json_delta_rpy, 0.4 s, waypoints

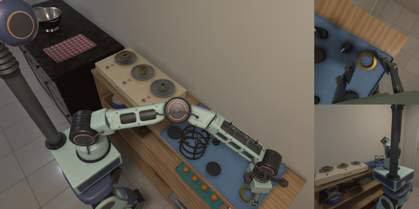R 442 -557 36, 6 -7 -100, -71 -70 1, 82. Base. Camera -72 -527 980, 43 49 -76, 75 -66 1

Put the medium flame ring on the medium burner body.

{"arm": {"position": {"x": 0.1, "y": 0.3, "z": -9.1}, "rotation": {"roll": -0.1, "pitch": -0.1, "yaw": 0.1}}, "base": {"forward": 0.0, "left": -0.2, "turn_left": 0.0}}
